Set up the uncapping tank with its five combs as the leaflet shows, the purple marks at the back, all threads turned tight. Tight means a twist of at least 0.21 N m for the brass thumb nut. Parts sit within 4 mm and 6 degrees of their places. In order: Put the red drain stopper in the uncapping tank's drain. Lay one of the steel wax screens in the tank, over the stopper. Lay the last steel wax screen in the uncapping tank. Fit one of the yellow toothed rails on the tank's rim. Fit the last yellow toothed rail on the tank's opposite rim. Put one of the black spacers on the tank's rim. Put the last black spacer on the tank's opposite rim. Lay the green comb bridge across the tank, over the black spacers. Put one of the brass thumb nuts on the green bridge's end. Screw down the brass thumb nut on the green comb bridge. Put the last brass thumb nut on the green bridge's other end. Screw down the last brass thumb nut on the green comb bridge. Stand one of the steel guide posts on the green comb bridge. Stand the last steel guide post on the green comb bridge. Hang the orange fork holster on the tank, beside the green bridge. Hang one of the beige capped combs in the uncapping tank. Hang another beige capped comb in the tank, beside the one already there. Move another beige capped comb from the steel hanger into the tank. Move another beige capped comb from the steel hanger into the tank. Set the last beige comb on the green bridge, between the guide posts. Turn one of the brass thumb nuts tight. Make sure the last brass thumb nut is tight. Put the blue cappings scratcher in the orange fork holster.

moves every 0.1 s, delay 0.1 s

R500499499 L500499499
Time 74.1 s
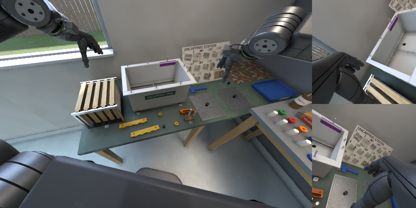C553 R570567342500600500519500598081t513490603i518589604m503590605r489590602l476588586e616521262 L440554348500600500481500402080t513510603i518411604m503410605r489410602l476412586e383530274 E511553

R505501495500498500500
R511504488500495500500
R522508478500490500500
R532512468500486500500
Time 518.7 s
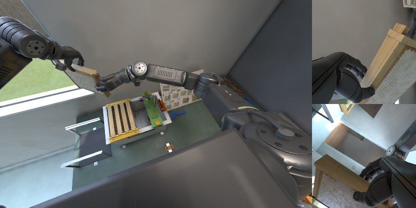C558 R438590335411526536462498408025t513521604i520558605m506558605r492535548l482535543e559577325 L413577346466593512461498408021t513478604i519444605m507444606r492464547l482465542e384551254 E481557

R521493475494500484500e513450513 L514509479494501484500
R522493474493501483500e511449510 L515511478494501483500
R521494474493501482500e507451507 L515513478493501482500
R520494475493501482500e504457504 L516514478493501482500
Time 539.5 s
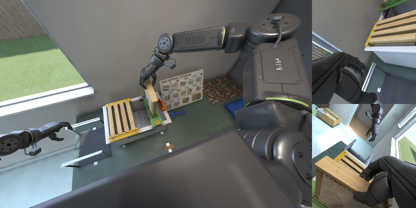C558 R493600342504599491406500466025t513522604i519559605m505558605r492536547l482535543e577537325 L387633289500600500473500404042t513488604i520433606m505433605r492467556l482467550e377555201 E481557

R500500505496500499500
R500500506496500499500
R500500505496500499500
R500500505496500500500
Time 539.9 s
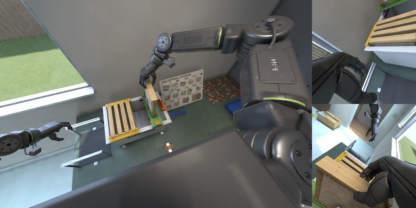C558 R493601344505599486406500466025t513521604i519559605m505558605r492536547l482535543e574539326 L387633289500600500473500404042t513488604i520433606m505433605r492467556l482467550e377555201 E481557

R500500505497500500500
R500500505497500499500
R500501505497500499500
R500502504
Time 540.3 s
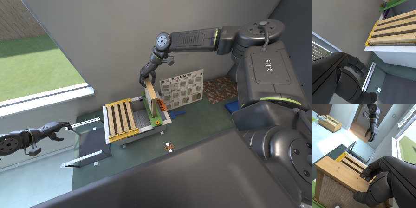C558 R492602346506598481406499466025t513521604i519559605m505558605r492536547l482535543e572541328 L387633289500600500473500404042t513488604i520433606m505433605r492467556l482467550e377555201 E481557

R500501503498500500500
hold
hold
hold
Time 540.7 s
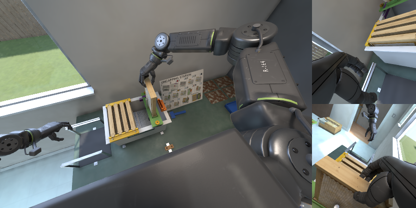C558 R492603347506598479406498466025t513521604i519559605m505558605r492536547l482535543e571542328 L387633289500600500473500404042t513488604i520433606m505433605r492467556l482467550e377555201 E481557

hold
R501501499t501513496i500495499m500492497
Rt499500500i500499500m500499500
Rt500499500i500501500m500501500
Rt500499500i500502500m500502500
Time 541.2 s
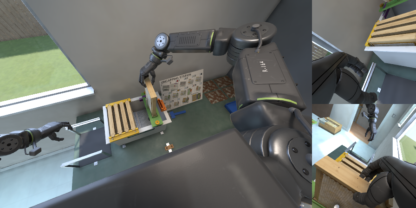C558 R492603348506598479406498466028t513519604i519559605m505559605r492536547l482535543e571542328 L387633289500600500473500404042t513488604i520433606m505433605r492467556l482467550e377556201 E481557

Rt500499500i500503500m500503500
Rt500498500i500503500m500503500
Rt500493500i500506500m500506500r500500502l500500501
Rt500494500i500504500m500504500r500499503l500499504
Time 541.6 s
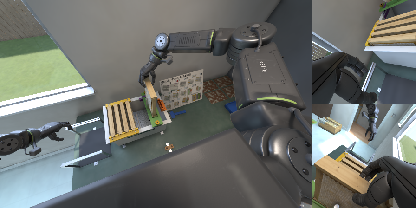C558 R492603347506598479406498466035t513516604i519563605m505563605r492536548l482535543e571542328 L387633289500600500473500404042t513488604i520433606m505433605r492467556l482467550e377556201 E481557

Rt500497500r500498504
Rr500499504l500499502
R502494499r500500503l500500501
R502486500r500500503l500500501
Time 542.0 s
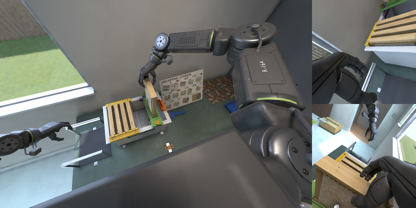C558 R492603347506598479406498466040t513513604i520566605m505565605r492534552l482533547e571542328 L387633289500600500473500404042t513488604i520433606m505433605r492467556l482467550e377556201 E481557

R508480501500502500500m501500500e505487497
R520478504501506500500r500500502l501499503e517486493
R536480508503511499500e532488487
R550486512504515499500r500500501e544494481
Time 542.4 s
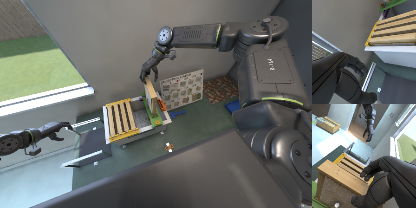C558 R498596349505598480404499472040t513513604i520566605m506565605r492534555l482533550e577538326 L387633289500600500473500404042t513488604i520433606m505433605r492467556l482467550e377556201 E481557

R559494514504518499500e549498476
R561503512504520499500e548500473
R558514509504520499500
R553525504505520499500
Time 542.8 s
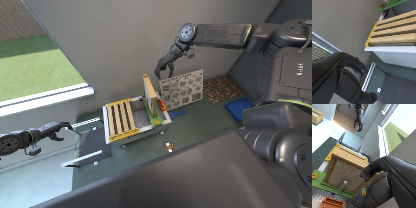C558 R518596354502599485400501496040t513513604i520566605m506565605r492534555l482533550e594537316 L386633289500600500473500404042t513488604i520433606m505433605r492467556l482467550e377556201 E481557

R547536499505520498500
R542544495505520498500
R539549493504519499500
R537551493504519499500e525524475
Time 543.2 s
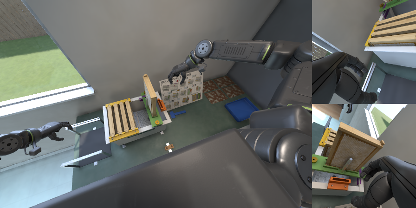C558 R534611354500600490402502521040t513513604i519566605m506565605r492534555l482533550e607544306 L386633290500600500473500404042t513488604i520433606m505433605r492467556l482467550e377556201 E481557

R536551492505519499500
R536551492505519499500
R535549492505518499500
R534547493504518499500
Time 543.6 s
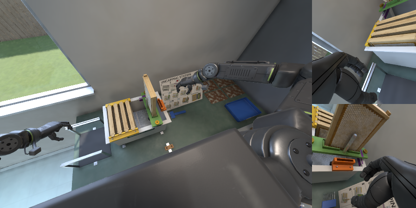C558 R546629352499600496410501543040t513513604i519566605m506565605r492534555l482533550e614551298 L386632290500600500473500404042t513488604i520433606m505433605r492467556l482467550e376556201 E481557

R529540494504515499500e507512488 Le500500501
R523531495503512499500
R515519496502507499500
R507509498
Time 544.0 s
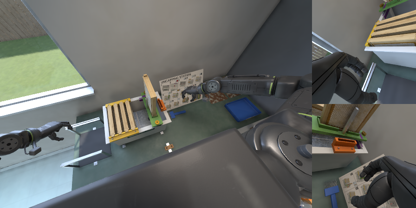C558 R555642350500600499418500557040t513513604i519566605m506565605r492534555l482533550e616555294 L386632290500600500473500404042t513488604i520433606m505433605r492467556l482467550e376556201 E481557

hold
hold
R500499499
hold
B503500500
